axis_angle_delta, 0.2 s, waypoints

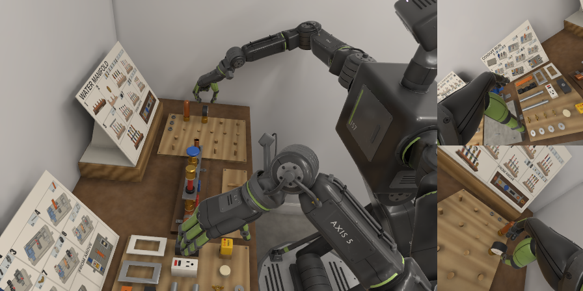R 488 -507 918, 0 0 -100, 99 -14 0, 38, tips 15 21 124, 24 73 125, 6 73 125, -10 41 66, -21 39 59. L 519 298 1113, 0 0 -100, -100 0 0, 96, tips 15 12 123, 21 -106 124, 4 -106 125, -13 -107 122, -28 -104 102. Base. Camera 584 650 1635, -11 -76 -64, -99 8 8

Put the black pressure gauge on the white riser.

right position: -0.1 0.0 -1.2; gripper: 3.8; thumb: 0.0 0.0 0.0; index: 0.0 0.1 0.0; middle: 0.0 -0.1 0.0; ring: 0.0 0.0 0.0; little: 0.0 0.0 0.0
left position: 0.0 0.0 0.0; rotation: -0.92 -0.38 0.06 0.1
base: 0.0 0.0 0.0
